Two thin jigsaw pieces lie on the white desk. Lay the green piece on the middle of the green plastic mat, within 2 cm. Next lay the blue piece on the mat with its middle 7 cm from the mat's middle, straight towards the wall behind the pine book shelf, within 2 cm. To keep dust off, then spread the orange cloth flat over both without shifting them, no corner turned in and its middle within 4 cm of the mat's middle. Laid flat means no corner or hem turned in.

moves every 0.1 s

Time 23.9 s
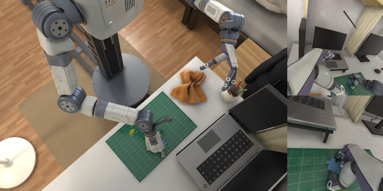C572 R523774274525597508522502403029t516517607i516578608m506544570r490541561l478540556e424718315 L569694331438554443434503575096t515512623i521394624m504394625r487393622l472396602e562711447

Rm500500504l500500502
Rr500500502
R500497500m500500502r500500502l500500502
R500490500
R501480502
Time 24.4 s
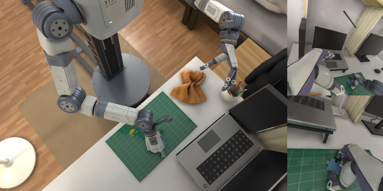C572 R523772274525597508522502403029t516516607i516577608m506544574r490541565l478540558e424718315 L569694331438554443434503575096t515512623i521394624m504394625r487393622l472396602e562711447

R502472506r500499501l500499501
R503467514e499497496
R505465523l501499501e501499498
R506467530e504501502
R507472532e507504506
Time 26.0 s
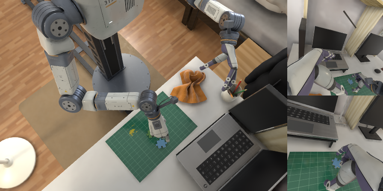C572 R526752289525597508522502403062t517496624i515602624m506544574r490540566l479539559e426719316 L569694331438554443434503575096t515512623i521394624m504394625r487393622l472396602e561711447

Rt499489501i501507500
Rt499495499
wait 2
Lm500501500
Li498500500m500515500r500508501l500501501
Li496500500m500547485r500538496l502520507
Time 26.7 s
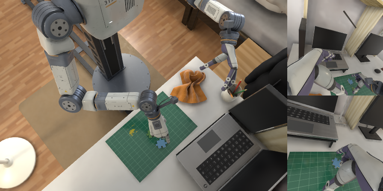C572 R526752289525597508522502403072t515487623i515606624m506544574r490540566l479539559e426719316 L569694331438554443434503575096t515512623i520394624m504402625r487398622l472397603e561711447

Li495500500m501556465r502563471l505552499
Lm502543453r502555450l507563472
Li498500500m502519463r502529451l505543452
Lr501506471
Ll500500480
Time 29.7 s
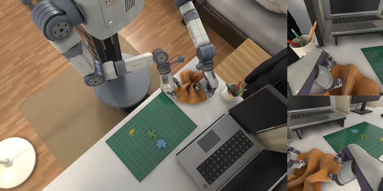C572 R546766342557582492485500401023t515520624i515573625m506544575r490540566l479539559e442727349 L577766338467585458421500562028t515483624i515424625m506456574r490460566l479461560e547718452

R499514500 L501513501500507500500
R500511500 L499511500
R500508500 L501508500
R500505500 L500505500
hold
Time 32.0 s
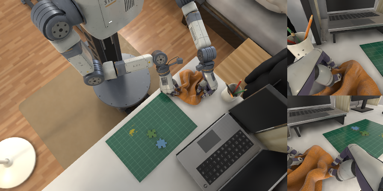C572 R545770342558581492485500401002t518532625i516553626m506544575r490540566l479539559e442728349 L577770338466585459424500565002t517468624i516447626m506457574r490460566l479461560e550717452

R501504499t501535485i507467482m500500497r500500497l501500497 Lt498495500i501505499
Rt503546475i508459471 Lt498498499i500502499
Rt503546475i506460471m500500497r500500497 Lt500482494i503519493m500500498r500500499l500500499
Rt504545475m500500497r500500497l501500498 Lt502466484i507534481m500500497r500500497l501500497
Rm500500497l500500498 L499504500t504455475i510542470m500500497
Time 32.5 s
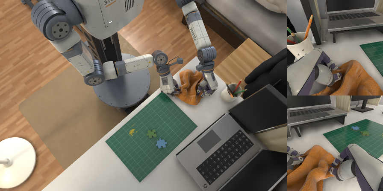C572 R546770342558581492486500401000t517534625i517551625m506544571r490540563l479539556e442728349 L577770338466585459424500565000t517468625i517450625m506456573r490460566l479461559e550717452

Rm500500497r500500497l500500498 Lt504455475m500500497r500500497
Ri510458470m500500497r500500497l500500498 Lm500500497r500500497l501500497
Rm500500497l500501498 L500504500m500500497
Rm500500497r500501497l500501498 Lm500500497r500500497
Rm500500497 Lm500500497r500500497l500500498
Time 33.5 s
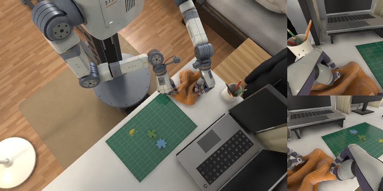C572 R540763340556582496492501400000t517535624i517552626m506545563r490542556l478542551e436728347 L571764340466585460423499564000t517464624i517449626m506456563r491459557l479460552e547718454

R473461492502480502500e464495462 L473465507503494502500m500499499l500499499
R474462492502479502500e466492460 L473466508503494502500r499499499
R475462492503479503500e470489461 L473467508503494502500r500498499
R475461492503479503500e472485460 L473467508502494502500l500499500
R475462493503479502500e474482460 L474466507502495502500
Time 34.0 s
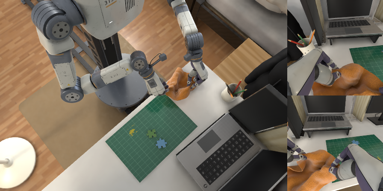C572 R527744337550584519526506404000t517535625i517551626m506545563r490543556l478542551e421724328 L558747344467586460417494555000t517464624i517449626m506455563r490457556l478459551e538721457

R475462492502479502500t504544475e476479459 L473467507503495502500
R474464492502479502500e476475458 L473467507503495502500
R473464491503479503500 L472467507503494502500
R470468489503479503500 L472468506503494502500
R467472487503479503500 L469469506503494502500
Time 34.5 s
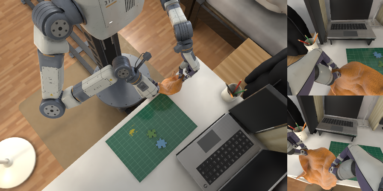C572 R513727333537585537557511419000t518535625i517551626m506545563r490543556l478542551e409711308 L545731347469586461412489546000t517464624i517449626m506455563r490457556l478458551e531724453

R463481484503479503500 L466474504503495502500
R461488483503479503500 L462478503503495502500
R460498481503479502500 L460487499503495502500
R461507480503479502500 L458496497503494502500e483505481
R463516478504479503500 L458507494503494502500e490503485
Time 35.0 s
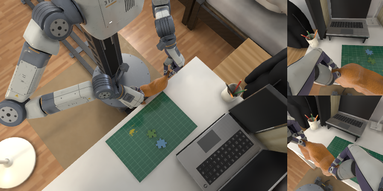C572 R494724325518585550581516444000t519535625i517551625m506545563r490543556l478542551e386685294 L526724347470587461408485537000t516464624i517449626m506455563r490457556l478458551e522728443

R465521477504480503500 L460515492503495502500e487502490
R465526476503485502500 L462525489502496502500e479503495
R463529476501490501500 L462530487e476502499
R460532477 L462535487501499501500e478501502
R461531477500498500500 L464534487e480500501
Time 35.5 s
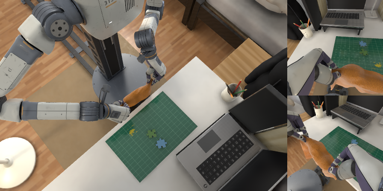C572 R476737313505583555590520461000t519535625i517551625m506545563r490543556l478542551e374667294 L508737341470588462407482532000t516464624i517448626m506455563r490457556l478458551e513729441

R465528479 L469532488e483500501
R470524482 L474527489e486500499
R477519486 L480521492e490500499
R483514490 L484516494
R491508494 L491509497
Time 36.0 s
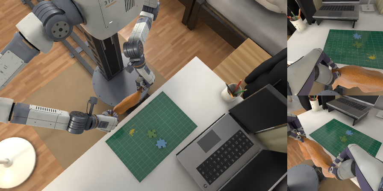C572 R464747306506583555590520461000t519535625i517551625m506545563r490543556l478542551e370660296 L497748336469588463407481532000t516464624i517448626m506455563r490457556l478458551e507729440

hold
hold
hold
hold
R501500499 L502500499
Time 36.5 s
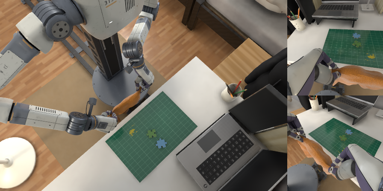C572 R464748305505583555590520461000t519535625i517551625m506545563r490543556l478542551e370659296 L496749336469587462407481532000t516464624i517448626m506455563r490457556l478458551e506729440

R509499491499500499500 L509499490499500498500
R518499481497500497500 L518499481497500497500
R526499472495500495500 L525499472495500496500
R528500469494500494500 L528499469494500495500e518501482
R529499469493500494500 L529498469493500494500e519500481
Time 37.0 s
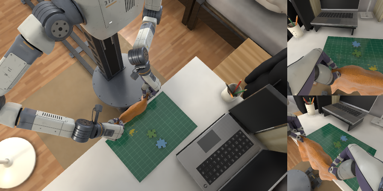C572 R474748295511586550591511460000t519535625i517551625m506545563r490543556l478542551e373666295 L506748325475587457406489533000t516464624i517448626m506455563r490457556l478458551e510729434

R529498469492500494500 L530497469492499493500i510544469e519499482
R529496469492500493500 L529496469492499493500
R529495468493500493500 L529495468492500493500
R529494468493500493500 L528494468492500493500
R527494470493500494500 L527493470493500494500
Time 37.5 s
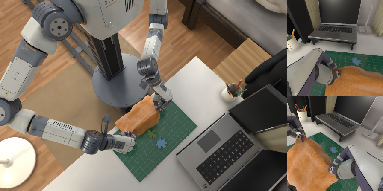C572 R488746280521590539591497460000t519535625i517551625m506545563r490543556l478542551e381676293 L521746310485583446406504533000t517463624i517448626m506455563r490457556l478458551e518729425

R525492472493500494500e517512494 L525492473493500494500e515496483
R522492475494500495500e515509494 L523492476494500495500e515496485
R518493480496500496500 L518493481496500496500e512497487
R515494484 L515494484
R509496491499501499500 L508496491499500499500
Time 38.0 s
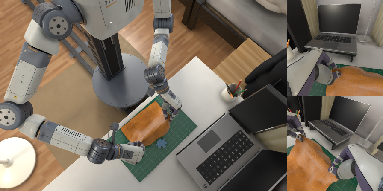C572 R498742269526591533591488461000t519535625i517551626m506545563r490543556l478542551e389681290 L531742300490580441406512533000t517463624i517448626m506455563r490457556l478458551e524727418

hold
R500500500 L500500500
hold
Ri510457470 Li510544469
hold
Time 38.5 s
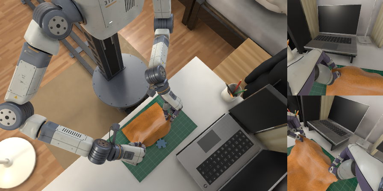C572 R498742269527591533591488460000t519535625i517551626m506545563r490543556l478542551e389681290 L531742300490580440406513533000t517463624i517448626m506455563r490457556l478458551e525727417

hold
hold
R504509495499500497500 L504508495500500498500
R508518490499499495500 L509518490500499495500
R513527485500499493500 L513526485500499493500
R514529483499500492500 L514529483500499492500
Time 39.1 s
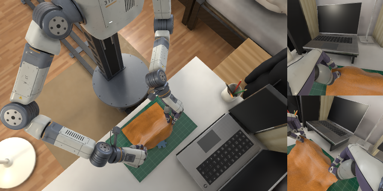C572 R500746267530590532590484461000t519535625i517551626m506545563r490543556l478542551e393687292 L533747297494580440407516532000t517463624i517448626m506455563r490457556l478458551e524726415

R514531483499500492500 L514530483500500492500
R513530484499500493500 L513529485500500492500e503495485
R511527486499500494500 L511527487500500494500e503495487
R509525490499500496500 L508525490500500496500e501496488
R505522494 L505522494e499498492
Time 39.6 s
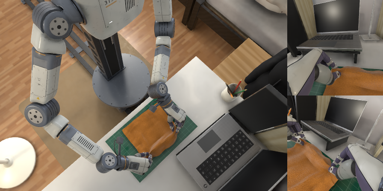C572 R508761259541585532588472461000t519536625i517552626m506545563r490543556l478542551e405701297 L540762289503580441409527532000t517463624i517448626m506455563r490457556l478458551e525724409

R503518496500500500500 L503517497500500500500
R502513498503500507500 L503512498502500507500
R503509499506500514500 L503508498505499514500
R503506498508500519500 L503507498507500519500
R502506498508500519500 L502506499507500519500
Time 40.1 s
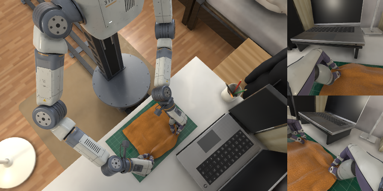C572 R509768258529588537591487460000t519535625i517551626m506545563r490543556l478542551e412699294 L541768288492583445406512533000t517463624i517448626m506455563r490457556l478458551e526723406

R501505499505500513500 L502504500505500513500
hold
R499503500
hold
hold
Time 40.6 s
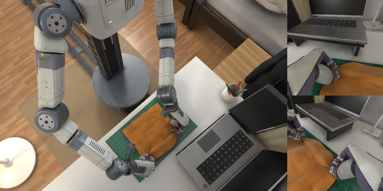C572 R509768258519589541591499459000t519535625i517551626m506545563r490543556l478542551e416697291 L541769289482584448406500533000t516463624i517448626m506455563r490457556l478458551e528723405

R500503500
hold
L500501499
L501502499
hold
Li510544469
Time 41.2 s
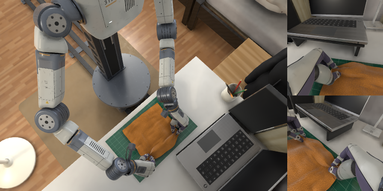C572 R509768257519589541591500459000t519535625i517551626m506545563r490543556l478542551e416697291 L541769288482584448406500533000t517463624i517448626m506455563r490457556l478458551e528723405

hold
hold
R500501499
hold
hold
hold
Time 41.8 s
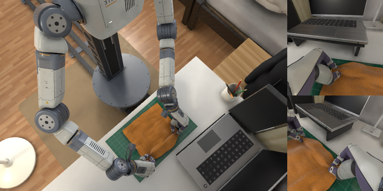C572 R509768257519589541591500459000t519535625i517551626m506545563r490543556l478542551e416697291 L541769288482584448406500533000t517463624i517448626m506455563r490457556l478458551e528723405

hold
Rt501536481i507465479m500500501r500500501l500499501 Lt503467483i507536478m500500501r500500501l500500501
Rt498511494i502491494m500499506r500499502 Lt500491496i502510494m500501506r500503503
Rt496485499i499522500m500499509r500498505l501498505 Lt499517500i499478500m500501509r500504506l501503505
Rt496478500i498529500m500501508r500498509l501498507 Lt498524501i498471500m500499508r500502505l501502505
Rt495474500i498533499m500500502 Lt498527501i498469499m500499504r500500504
Rt498485500i499516499m500500502 Lt498522499i499476497m500500502r500500502l500500502
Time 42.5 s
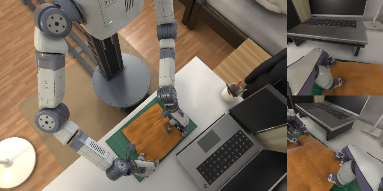C572 R509768257519589541591500459033t515514624i515581625m506544571r490541565l479539558e416697291 L541769288482584448406500533032t516485624i515420625m506455572r490460562l479460556e528723405

Rt500496500i500505500m500499503l500500502 Lt499515498i500486497m500501503r500500502l500500502
Ri500498501 Li500495499r500500502
Lt499497501i500507502m500501501r500500503l500500502
Rt500501500 L499500500t500477499i501524500m500500498r500499500l501500500
Ri500499500 Lt500495502i500507502m500501500r500500502l501501502
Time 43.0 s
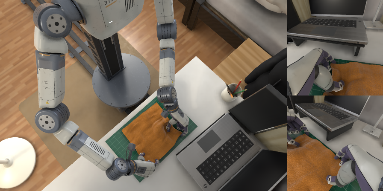C572 R509768257519589541591499459034t515513624i515581625m506544574r490541566l478539559e416697291 L541769288482584448406500533029t516484624i515425624m506456573r490460565l479460558e528723405

Lt500498501r500500501
Lt500494499i501509499m499500500r499500500l500500501
Lt500479496i502524495m500500497r500500497l500500498
R501501500 L501501500t500481497i502522496
R502502499 L502500499t500490498i501510498m501500497r500500497l501500497
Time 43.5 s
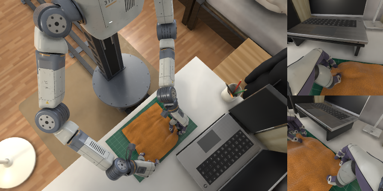C572 R509769257519589541591499459034t515513624i515580625m506544574r490541566l478539559e416697291 L541769288482584448406500533003t516468622i517443622m506457571r490460563l479461558e528723405

R503502499 L504500499t499499500i499500501m500500497r500500497
R503501498 L504500498t499503501i499497502m500500497r500500497l501499497
R503501497 L504500499t499504502i499496502m500500497r500500497
R503500497 L503500498m500500497r500499498l500500498
R504500497 L503500499m500499499l499499499
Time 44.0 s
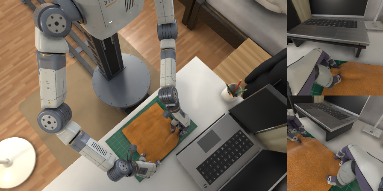C572 R510769256519589541591499460034t515513624i515580625m506544574r490541566l478539559e418697291 L543769288482584448406500533009t516472624i516439624m507457567r490460560l479460554e528722404

R504501498 L503501498m500499501r500499500l500499500
R504501498t499501500 L504501499t500501500m500500503r500499502l500500502
R503501497 L504501499i499499501m500500503r500500503
R503500497 L504501499m500500503l500501502
R503500497 L504501498r500500502l500500502
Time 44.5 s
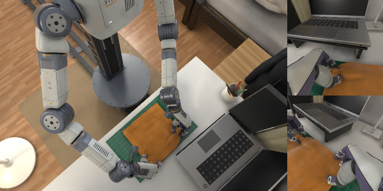C572 R512769255519589541591499459034t515513624i515580625m506544574r490541566l478539559e421697290 L545769287482584448406500533011t516474624i515438625m507456570r490459562l479460556e529722404

R503501497 L504501498m500500502
R504501497 L503500498r500500502
R503492499 L503493500
R502480501501501500500 L504482503m500500501
R494465503501504499500 L502468508500502500500l501501501
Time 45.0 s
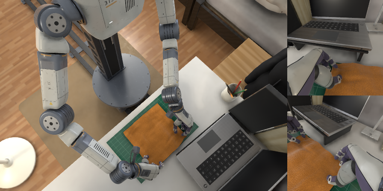C572 R513764255519589542591500459033t514513624i515580625m506544574r490541566l478539559e421696290 L547765288482584448406500533011t516473624i515438625m507457572r491459564l478460558e530722404

R485456506502508498500 L498458513500505500500i500496500m500500502r500500502l500500501e515501515
R470456507503512498500t501500500 L495456522499507501500t500512500i500483500l500500501e519502523
R458461507505514497500 L495459533499507501500t500513500i500482500m499500502l500500501e520503532
R448469506505515497500 L496466543499507501500e525501541
R444474505505514497500 L496471547499507500500e526498544
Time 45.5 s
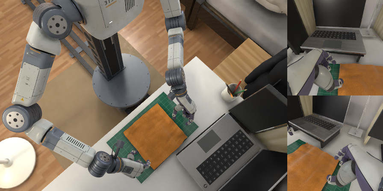C572 R496746257531586541580499440033t515514624i515580625m506544574r490541566l478539559e395684289 L544746302476583449409500543032t516485624i515420625m506457574r491459566l479461559e538723417

R443477505504514497500 L497475549499507501500
R445479504504513497500 L497477547500507501500
R452482504504512498500 L498480542500506501500
R460485502503509498500 L498483534499505500500
R476491502502506499500 L499491522500503501500
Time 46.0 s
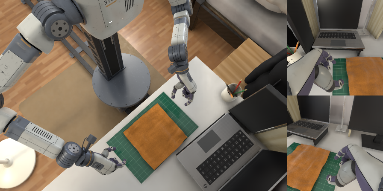C572 R473736258542582538567500426033t515514624i515580625m506544574r490541566l478539559e373664294 L542736322471582451414500551034t516487624i515419625m506457574r491459566l479461559e547721437

L500496509500502501500
hold
R500501499
hold
hold
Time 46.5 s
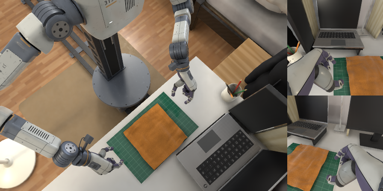C572 R472736258543582538566500425033t515514624i515580625m506544574r490541566l478539559e371661295 L542735323470582451415499552034t516487624i515419625m506457574r491459566l479461559e548720439

hold
hold
hold
hold
hold
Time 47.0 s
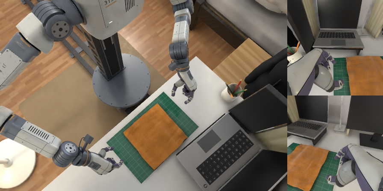C572 R472736258543582538566500425033t515514624i515580625m506544574r490541566l478539559e371661295 L542735323470582451415499552034t516487624i515419625m506457574r491459566l479461559e548720439

hold
hold
hold
hold
hold
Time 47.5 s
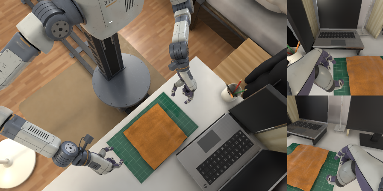C572 R472736258543582538566500425033t515514624i515580625m506544574r490541566l478539559e371661295 L542735323470582451415499552034t516487624i515419625m506457574r491459566l479461559e548720439

done
